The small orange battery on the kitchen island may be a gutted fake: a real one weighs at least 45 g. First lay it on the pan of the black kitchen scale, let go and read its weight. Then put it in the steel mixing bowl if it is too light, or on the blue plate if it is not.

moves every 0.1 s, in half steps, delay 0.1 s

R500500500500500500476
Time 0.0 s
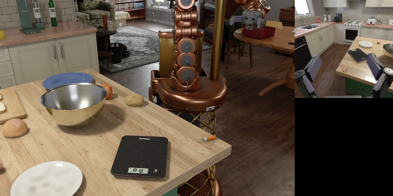C525 R595553531448507415415496552096e586515608

R493514487506496500500e490502507
R479534470514488497500e470502509
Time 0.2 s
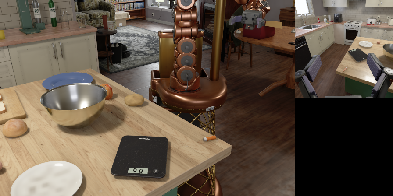C525 R595553531448507415414496551095e586515608

R470546457521482496500e445496495
R468550456528478495500
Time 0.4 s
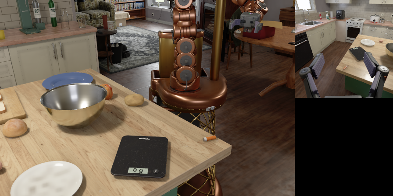C525 R591559526454515412411493545077e581515608

R470550457533474494500
R472550460533472494500
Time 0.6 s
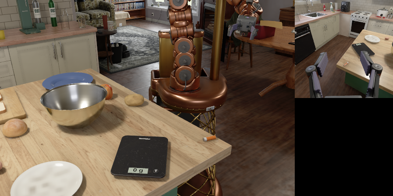C525 R588564521462525411408490537072e573514604

R474548461533474494500
R474548461531476495500
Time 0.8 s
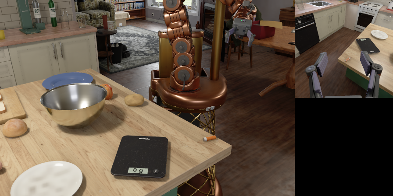C525 R586569517470536411404488527072e564513601

R474542464528476495500
R477540467526478495500
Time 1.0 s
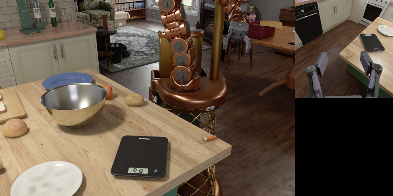C525 R583574513478545413403487518072e558513598

R479536470524480493500
R481536471523480495500
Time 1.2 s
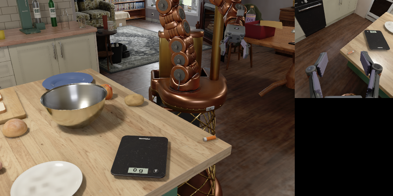C525 R581578510484553416401487510072e553513595

R481534471523478495500e433508462
R479536470523478495500e427514453
